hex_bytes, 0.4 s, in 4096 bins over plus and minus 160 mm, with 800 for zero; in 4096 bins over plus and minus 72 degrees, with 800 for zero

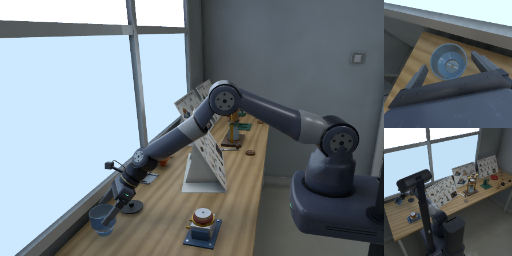R -318 557 831, -65 72 -24, -35 0 94, 110. Base. Camera 1420, -1 31 95, 100 4 0

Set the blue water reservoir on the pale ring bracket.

7C88058BA800800800006800800800
